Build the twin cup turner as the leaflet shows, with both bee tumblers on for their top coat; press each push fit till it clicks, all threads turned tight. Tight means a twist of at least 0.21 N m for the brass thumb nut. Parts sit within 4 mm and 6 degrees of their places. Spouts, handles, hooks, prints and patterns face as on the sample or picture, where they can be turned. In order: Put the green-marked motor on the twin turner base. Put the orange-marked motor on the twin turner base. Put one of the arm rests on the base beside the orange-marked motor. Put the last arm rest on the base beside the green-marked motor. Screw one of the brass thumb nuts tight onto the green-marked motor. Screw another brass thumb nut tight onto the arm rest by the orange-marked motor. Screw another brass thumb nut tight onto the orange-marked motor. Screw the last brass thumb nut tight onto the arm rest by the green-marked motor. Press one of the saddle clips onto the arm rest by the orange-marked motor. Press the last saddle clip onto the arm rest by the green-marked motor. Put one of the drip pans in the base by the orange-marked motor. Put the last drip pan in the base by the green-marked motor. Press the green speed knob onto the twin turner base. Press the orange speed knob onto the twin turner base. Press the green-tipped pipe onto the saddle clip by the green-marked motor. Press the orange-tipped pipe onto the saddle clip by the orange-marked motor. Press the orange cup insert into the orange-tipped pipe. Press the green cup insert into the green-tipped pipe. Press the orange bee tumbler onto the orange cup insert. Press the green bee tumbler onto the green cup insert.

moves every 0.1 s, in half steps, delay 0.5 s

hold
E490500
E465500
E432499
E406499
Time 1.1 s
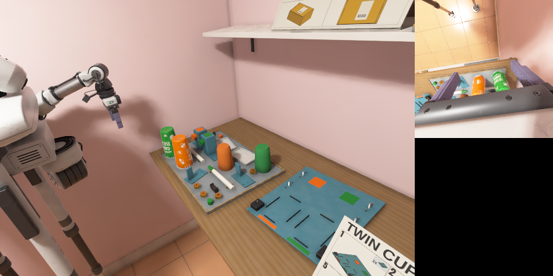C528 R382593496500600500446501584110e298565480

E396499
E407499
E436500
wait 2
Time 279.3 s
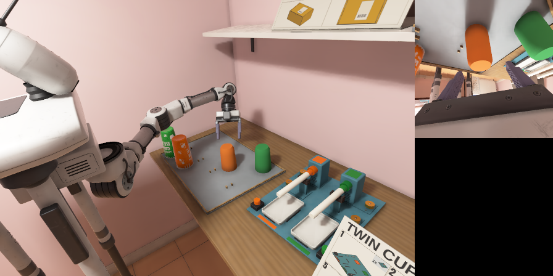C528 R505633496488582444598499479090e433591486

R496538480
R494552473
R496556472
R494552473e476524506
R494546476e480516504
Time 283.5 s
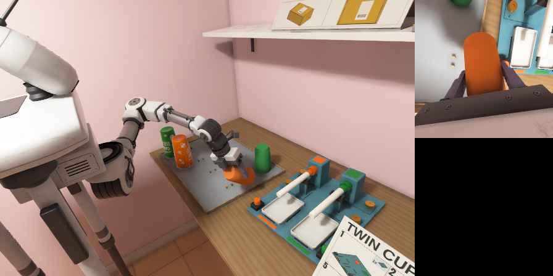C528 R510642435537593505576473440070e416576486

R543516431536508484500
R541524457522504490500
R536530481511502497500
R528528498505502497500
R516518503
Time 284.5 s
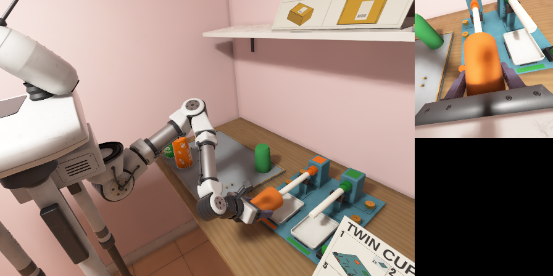C528 R525649399567557547558500418070e476577453

R509500508
R509502508
R510500506
R510500506
R510500506
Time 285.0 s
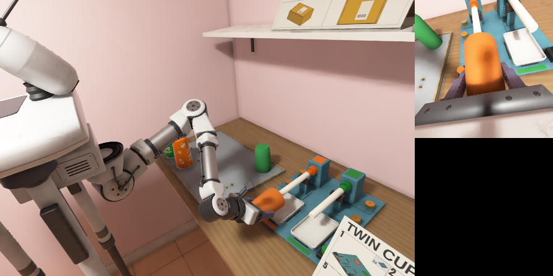C528 R527649399567557547558500418070e477578453

R510500509
R516498512
R521500516
R527500518e492492506
R531500522
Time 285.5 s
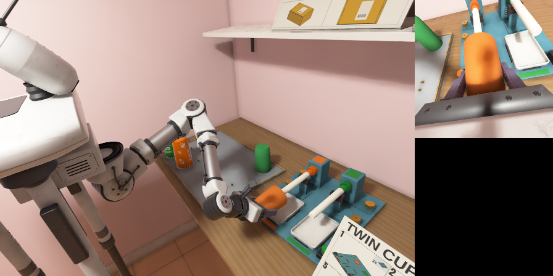C528 R529649401567557548558500419070e476578454

R534498525
R537500525
R534500525
R531500522
R528500520
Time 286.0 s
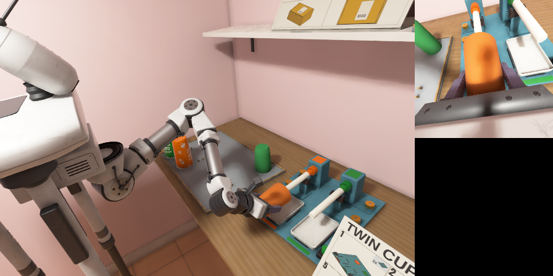C528 R534650405567557548558500419070e474577456

R522500517
R518500513
R513500509
R510500506
R509500508
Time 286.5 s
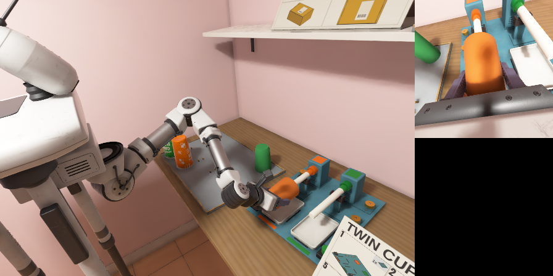C528 R543649411567557548558500419070e472577458

R509500508
hold
hold
R504500504
R501500501500500500520
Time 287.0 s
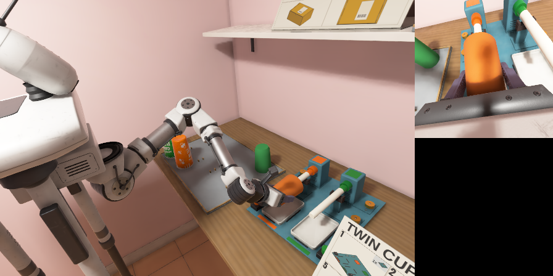C528 R547649414567557548558500419070e471577459

R500500500
hold
hold
hold
hold
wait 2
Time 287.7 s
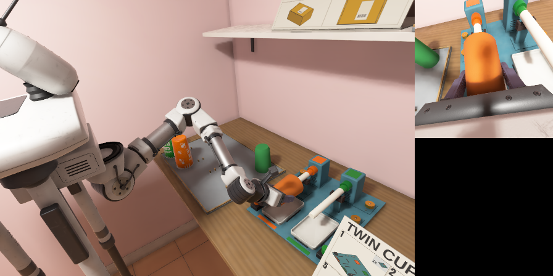C528 R547649414567558547558500419073e471577460

R493480493e493500507
R485458490497500500500e485502516
R484440491490498502500e474494523
R487436502480494504500e463486529
R493444520472490507500e451484537
R497456540465488509500
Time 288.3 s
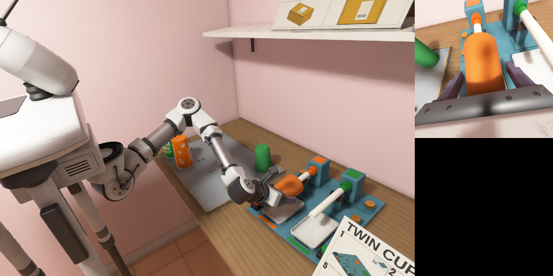C528 R547649414567558548558500419090e471577459

R498468562455484511500
R496476580450482514500
R495482587447478517500
R492488587449476519500
R494494588452476521500
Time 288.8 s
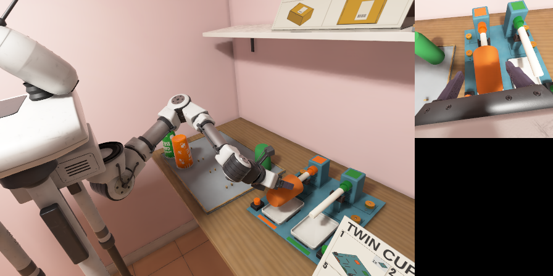C528 R544634415562567540563489423090e463575466

R492496590453476523500
R492498590453474525500e477530514
R494498588455472527500
R495500587458472529500
R495504587458472532500e522514493
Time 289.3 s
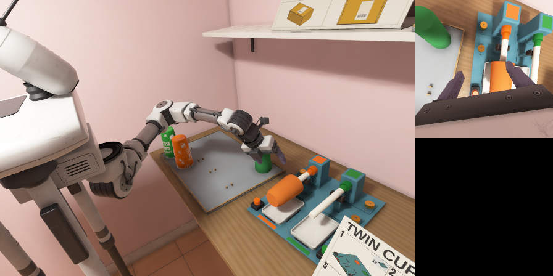C528 R542629437545588514579469447090e444583480

R497508588461474535500e537502485
R499510588465474533500e550500477
R505514582472478529500e563504471
R506518575480484522500e565508467
R505522555489492512500e550506475
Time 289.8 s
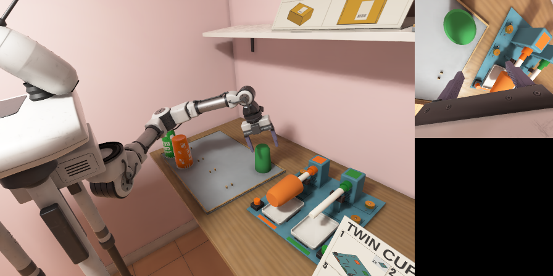C528 R540628460521596482595475482090e439592484

R505524534497496506500
R504514517
hold
hold
hold
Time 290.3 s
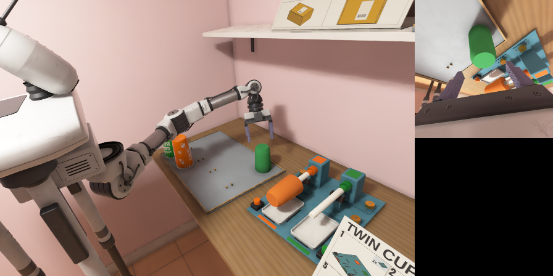C528 R541632481503591458600499504090e453593477

R500518494
R501540487
R502556483
R502560480
R502558480e488528508
R502550483e493522505
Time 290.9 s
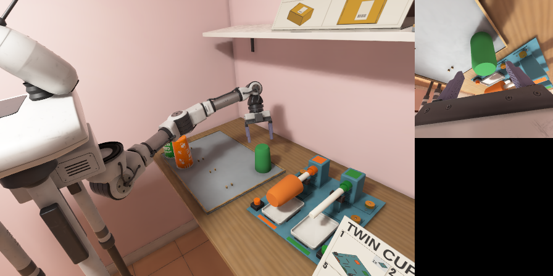C528 R541634484502591458600500505090e457594475

R501536487e492516503
R500524492
R500512494
hold
hold
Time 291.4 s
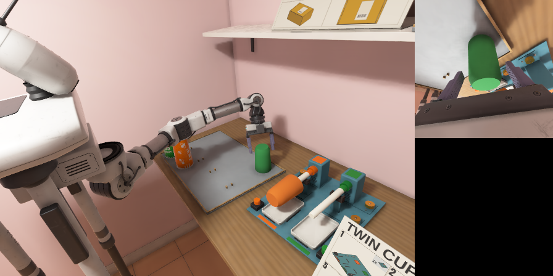C528 R542648480502591458600500505090e454602477

R501500501499500499460
R500500503499500499460
R500500500500500500460
hold
hold
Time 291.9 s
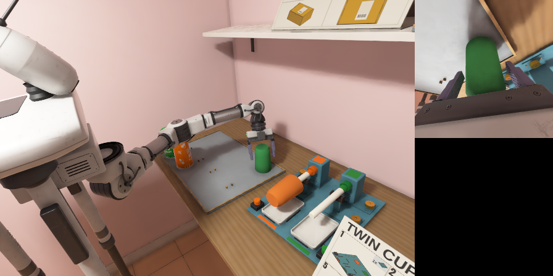C528 R542654478502591458600500505090e453605478

hold
hold
R500500500500500500460
R500500500500500500490
R500500500500500500490
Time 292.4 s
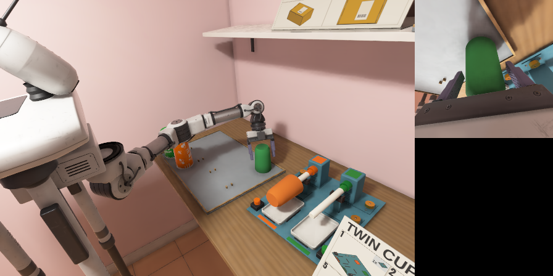C528 R542654478502590457600500505090e453605478

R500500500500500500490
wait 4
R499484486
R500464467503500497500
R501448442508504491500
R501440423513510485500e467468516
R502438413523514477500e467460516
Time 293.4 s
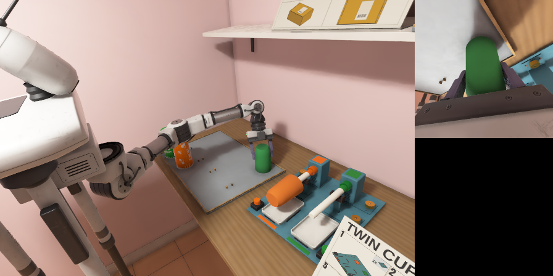C528 R542654478502590458600500505070e453605478

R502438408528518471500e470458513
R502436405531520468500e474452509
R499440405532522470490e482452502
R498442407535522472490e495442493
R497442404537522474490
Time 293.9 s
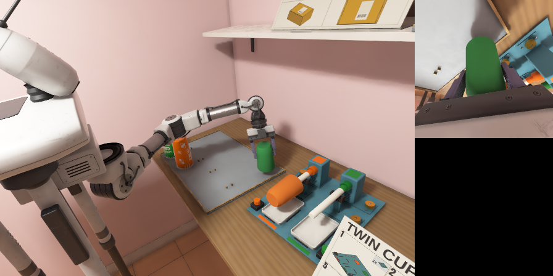C528 R542642464508593465600491500071e448600480

R494446401537520474500
R490454400538520475500
R487464397540520476500e530432463
R485478393541520478500e551458457
R485496393541518481500e578498452
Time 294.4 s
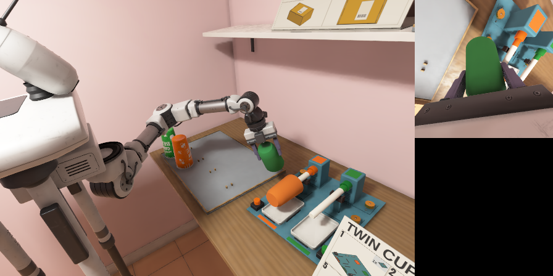C528 R542626439530595492592469475070e442587482

R488510393543516482500e590500438
R491526396544516483500
R491536399546516482500
R493548403544514483500
R498558409546512485500
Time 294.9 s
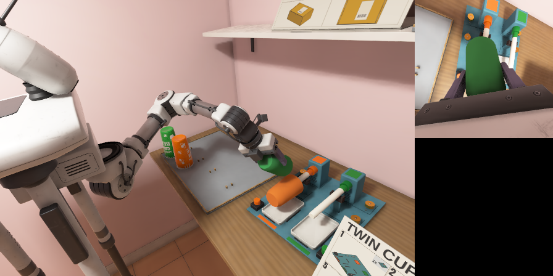C528 R539616411551584518576465446070e450572474

R508568419543510488500
R516574431539508489500
R523578453531506493500e552532396
R528572477521504495500e533526424
R528556496510502498500e518524465
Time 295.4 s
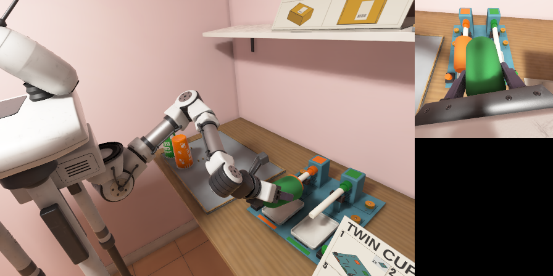C528 R537626384567562541563481425070e475568450

R524540506e508520494
R515522508
R504506504500500500500
hold
hold
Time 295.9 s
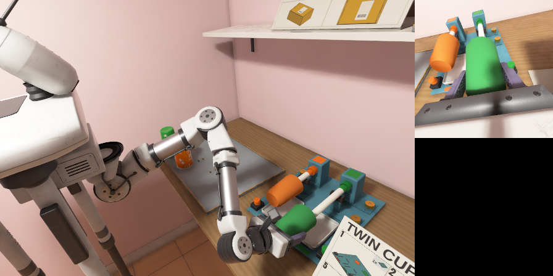C528 R542645371574542552558499418070e491574420

R503498503
R506498505
R510498506
R510498506
R509498508
R509500508
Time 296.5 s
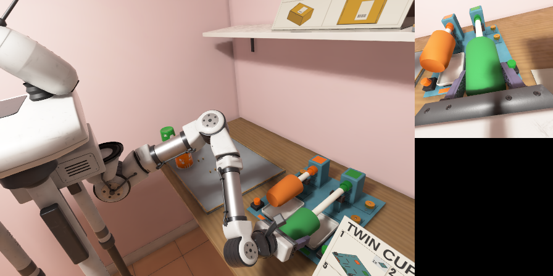C528 R545649372574542552558500418070e493577419

R510500506
R512500508
R516500512
R521500516
R528500520
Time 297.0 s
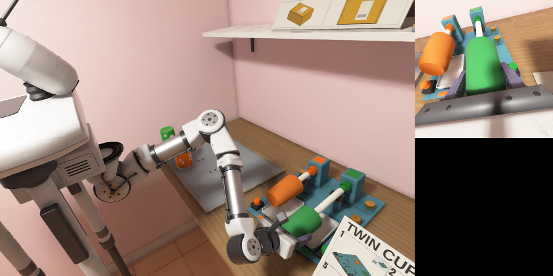C528 R547648374574542552558500418070e492577421

R533500524
R534500525
R534500525e495494512
R534500525
R533498524
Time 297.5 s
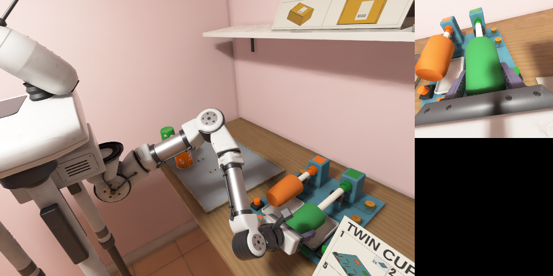C528 R551648377574542552558500418070e492577423

R528500520
R522500517e499514516
R516500512e500520518
R513500509e499520516
R510498506
